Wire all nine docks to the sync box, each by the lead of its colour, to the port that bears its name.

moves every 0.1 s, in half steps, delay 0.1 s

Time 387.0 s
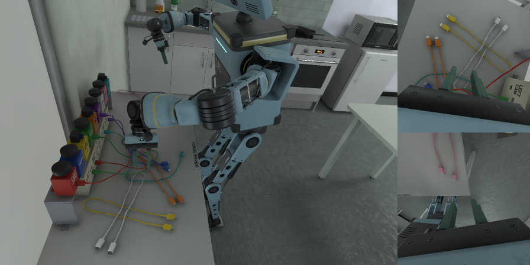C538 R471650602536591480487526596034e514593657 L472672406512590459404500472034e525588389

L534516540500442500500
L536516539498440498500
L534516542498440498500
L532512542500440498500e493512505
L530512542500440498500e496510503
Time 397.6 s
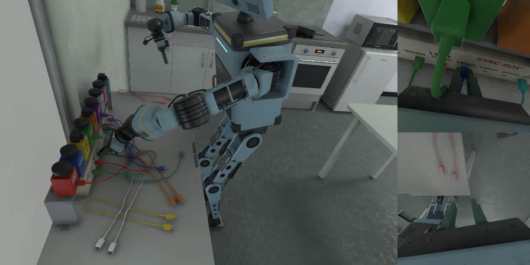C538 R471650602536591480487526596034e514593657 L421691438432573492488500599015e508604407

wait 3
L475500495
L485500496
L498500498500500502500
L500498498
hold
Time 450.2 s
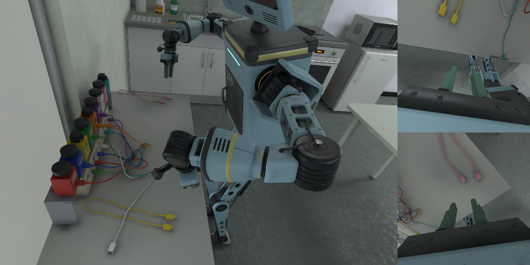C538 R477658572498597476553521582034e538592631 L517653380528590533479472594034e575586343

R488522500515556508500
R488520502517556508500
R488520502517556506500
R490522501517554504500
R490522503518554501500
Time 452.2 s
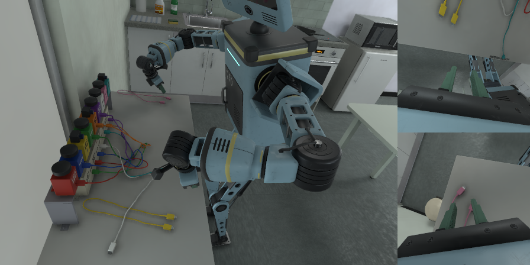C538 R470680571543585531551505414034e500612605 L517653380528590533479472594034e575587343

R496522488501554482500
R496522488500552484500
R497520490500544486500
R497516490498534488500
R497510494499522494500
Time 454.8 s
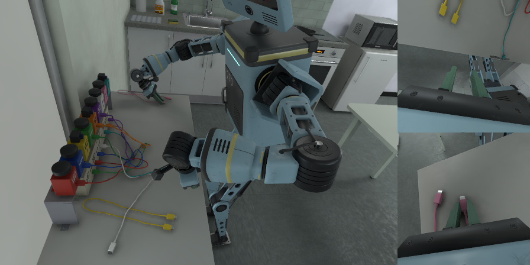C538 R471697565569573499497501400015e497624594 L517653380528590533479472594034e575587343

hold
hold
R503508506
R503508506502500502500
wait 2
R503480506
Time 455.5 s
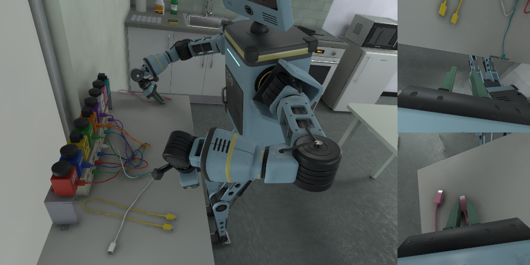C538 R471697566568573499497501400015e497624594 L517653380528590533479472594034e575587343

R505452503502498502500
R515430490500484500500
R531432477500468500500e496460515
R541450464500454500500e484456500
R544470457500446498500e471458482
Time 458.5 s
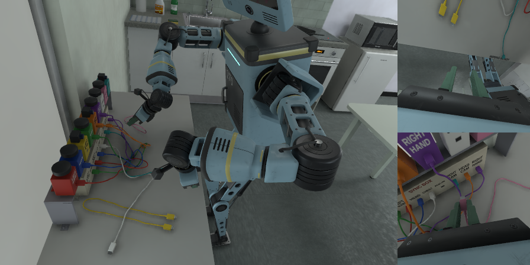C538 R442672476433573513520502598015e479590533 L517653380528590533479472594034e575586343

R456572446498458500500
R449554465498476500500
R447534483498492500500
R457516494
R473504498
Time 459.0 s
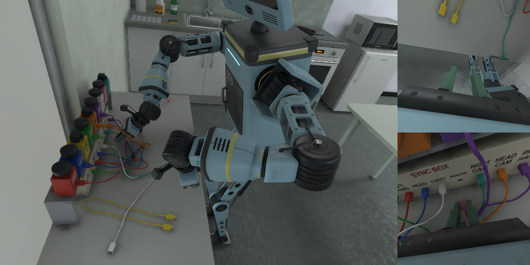C538 R428689463432573491490502599015e481602528 L517653380528590533479472594034e575586343

R488500500
R496500501
hold
R498500500
hold
hold
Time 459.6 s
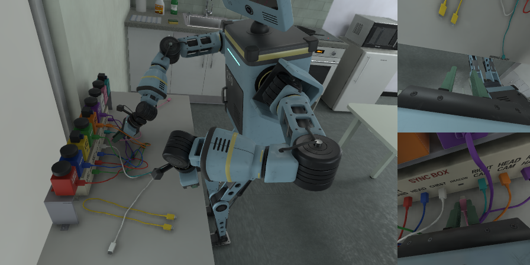C538 R426689463432573491490502599015e481603527 L517653380528590533479472594034e575586343

hold
R490498499502500500500
R478496499502500502500
R473496498e502516500
R473496498502500502500e502520502
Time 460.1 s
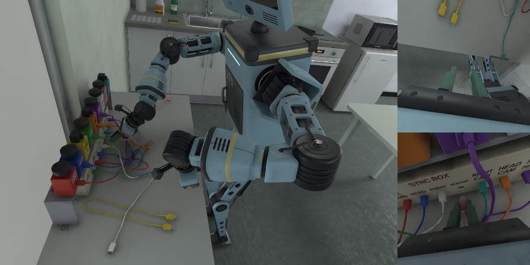C538 R423689463432573492490501600015e482603526 L517653380528590533479472594034e575586343

R476498499503500504500
R479500497
R481500497
R481500497
R473502498499500504500
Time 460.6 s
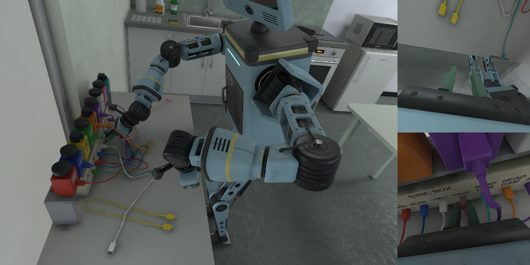C538 R418688463431572494490500600015e482607525 L517653381528590533479472594034e575586343

R467502497
R471502496
R473502496
hold
hold
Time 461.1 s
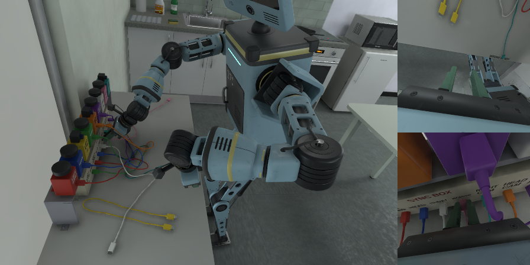C538 R416688463431572494491499600015e483608524 L518652381528590533479472594034e575586343

R471502496
hold
hold
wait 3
R483502496
R494500499498500502500
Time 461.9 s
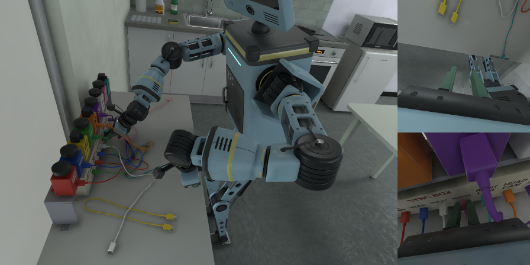C538 R416688463431572494490499600015e483608524 L518653381528590533479472594034e575586343

R496500499
R496500499
hold
hold
R496500499498500502519
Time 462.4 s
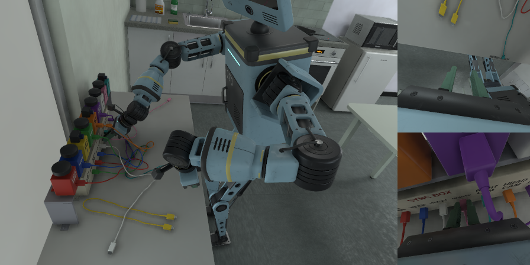C538 R416688463431572494490500600015e483607525 L517653380528590533479472594034e575586343

hold
hold
R502502500
R504498501
R519488503
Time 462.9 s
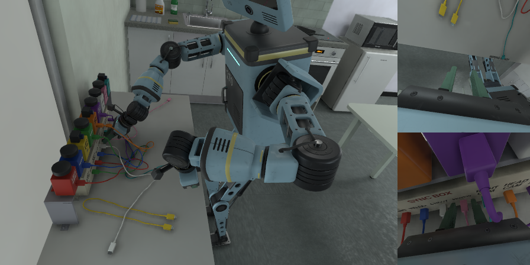C538 R416688463430571493490500600034e483608525 L517653380528590533479472594034e575586343

R535474507502500498500
R555466516501500496500
R569466531501500492500
R575468546501500490500
R572470563502500488500
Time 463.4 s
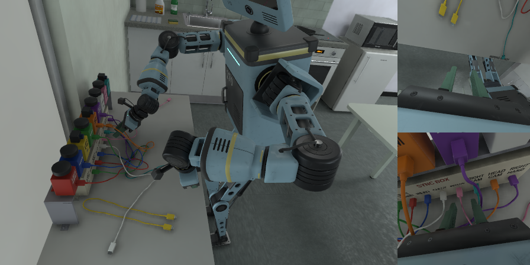C538 R430681467433574493490500599034e479599532 L517653380528590533479472594034e575586343

R560476580503502490500
R545480593501502492500
R534486598501500492500
R528488595501500492500
R523490578e508474568
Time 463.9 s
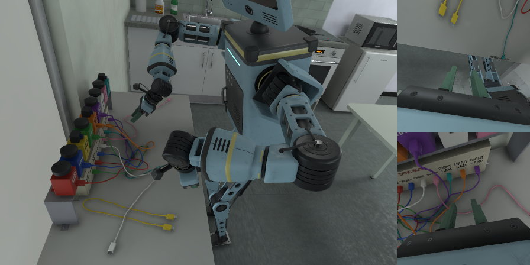C538 R443675490439579494490500599034e477588554 L517653380528590533479472594034e575586343

R516492554501500496500
R508496527
hold
hold
R498500500
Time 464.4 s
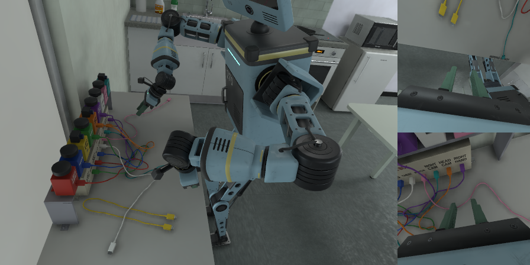C538 R447673500441581494490500599034e478584566 L517653380528590533479472594034e575586343

hold
hold
R505504521500516500500
R512508543502532500500
R519510560502546498500
R524510571500554498500
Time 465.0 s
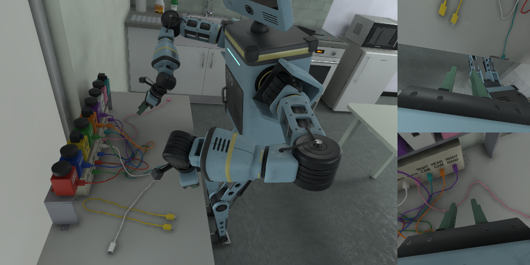C538 R448674505441581501502500600034e478585566 L517653380528590533479472594034e575586343

R527512575500556498500
R527514577500558498500
R527512575500558498500
R527510575499558496500e506510525
R529508573499558496500
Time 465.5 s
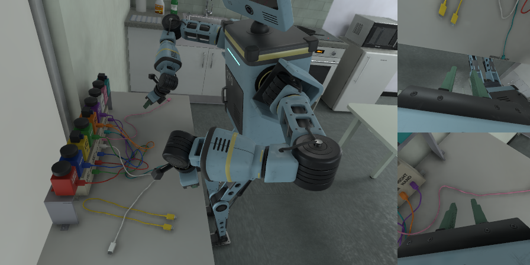C538 R454677523450582527548500588034e480590573 L517653380528590533479472594034e575586343

R529506573500556498500
R531504572500556498500
R530504570500558498500
R530502570500558498500
R530502570498556498500
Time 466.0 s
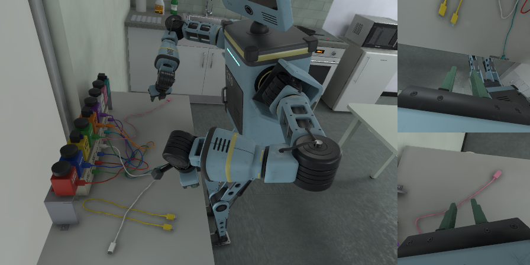C538 R463679543473584547587500550034e483593584 L517653380528590533479472594034e575587343

R530500568498556500500
R530504566498558500500
R530514566498558498500
R529522563498554498500e531508544
R526524553500546500500e525506533
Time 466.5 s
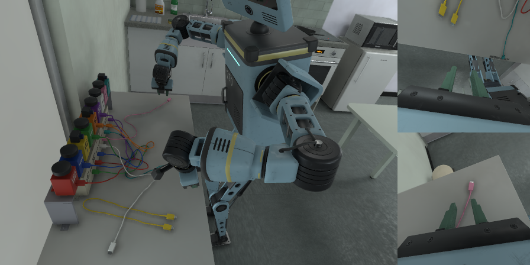C538 R471680562502585552600500497034e492595598 L517653380528590533479472594034e575587343

R520524540500534500500
R512518527500522500500
R506512515500514500500
hold
R502502502
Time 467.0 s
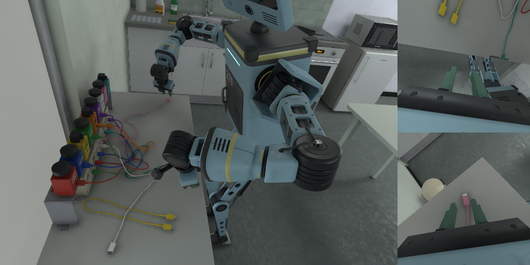C538 R477686574519586548593499463034e497597605 L517653380528590533479472594034e575586343

R502500500500500500500
hold
hold
R505518507500498502500
R512536512499498506500
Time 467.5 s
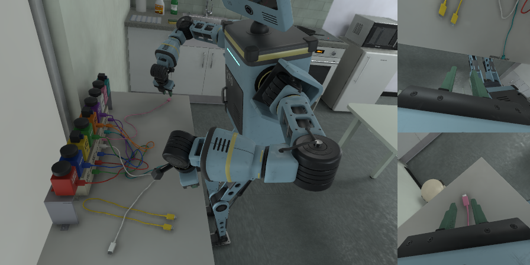C538 R477687574520586547592500462034e497597605 L517653380528590533479472594034e575586343

R512540512
R507534507500498502500
R503530504
R500526500
R500516500
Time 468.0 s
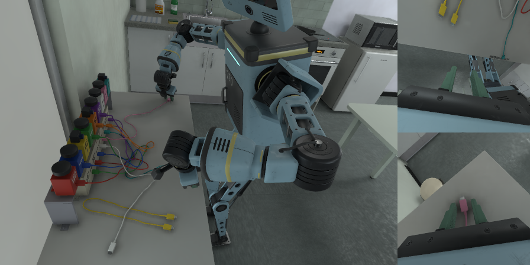C538 R480696577517586548593502463034e498602605 L517653380528590533479472594034e575586343

hold
R500506500498500502466
hold
hold
R492504503500500502500
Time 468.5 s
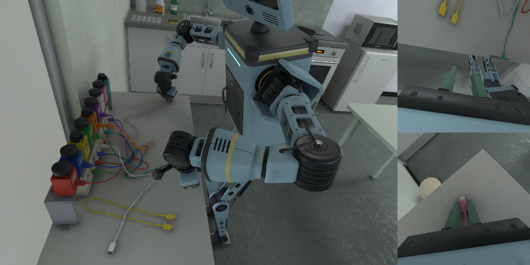C538 R480697576517586547593502463016e497602604 L518653380528590533479472594034e575586343

hold
hold
hold
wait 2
R498478502
R496450501500498502500
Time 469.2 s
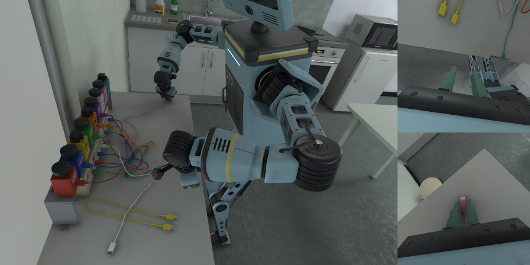C538 R480697576517586548593502463015e497602604 L517653380528590533479472594034e575586343

R488430486500486500500
R477430469500472498500e488464490
R465446452500456500500e474470471
R457466439500446500500e466480458
R454478436500442500500
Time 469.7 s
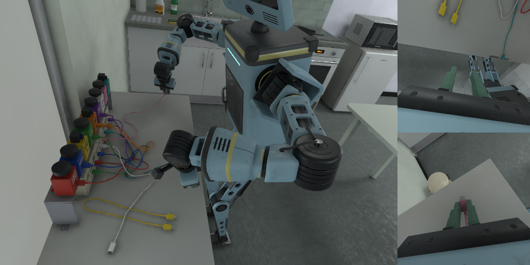C538 R476683572509587549597503477015e496594604 L517653381528590533479472594034e575586343

R452476434500440500500
R456478434500440500500
R456478434498442500500
R454480434498442500500
R454478432498442500500e481476464
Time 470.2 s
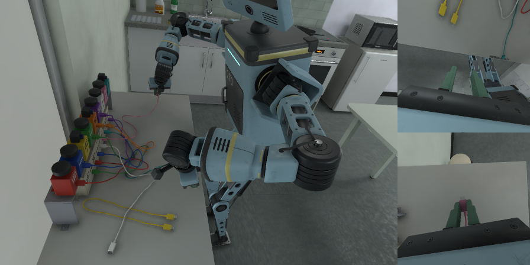C538 R462675552479586546592502538015e488591593 L517653380528590533479472594034e575586343

R456478430500442500500
R458476429500442500500
R458476429498440500500
R458478429498440500500
R460478429498442500500
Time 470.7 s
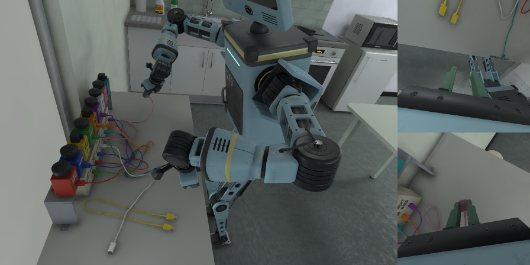C538 R450669533458586528558502582015e484585585 L517653380528590533479472594034e575587343

R460478429498442500500
R460478429498440500500e495478482
R458478429498442500500
R447482441500454500500
R435486455500468502500
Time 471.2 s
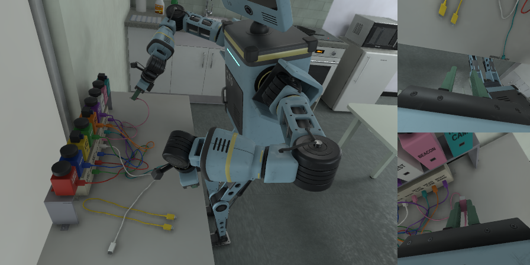C538 R438663513450587501505502600015e482580579 L517653380528590533479472594034e575587343

R431492471498482502500
R437498487
R457500494
R475500497
R488500500
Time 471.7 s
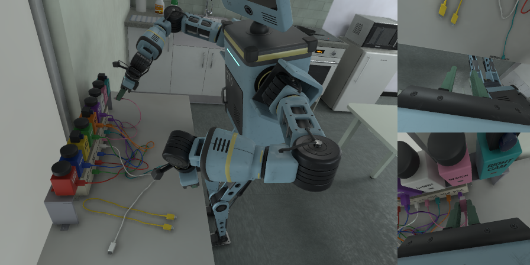C538 R422661506450586492490503599015e480581573 L517653380528590533479473594034e575587343

hold
hold
R500500500
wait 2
R486498502502500500500
R472496502504500501500
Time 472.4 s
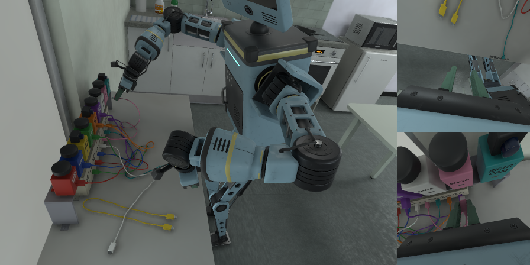C538 R420660506450586493490502599015e480581572 L517653380528590533479472594034e575587343

R470498500504500501500
R473498498
R475498497502500502500
R477500497500500502500
R475500497499500504500
